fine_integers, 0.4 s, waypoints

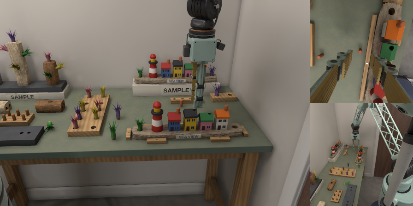R 812 -121 112, -1 -1 -100, -73 -68 1, 50. Base. Camera 55 -567 544, 67 58 -46, 66 -76 -1
81178,-12093,11167,28690,-12508,-139,5014,0,0,0

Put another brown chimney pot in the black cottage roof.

81338,-11850,9670,28786,-12545,-36,5013,-13,-2,-2
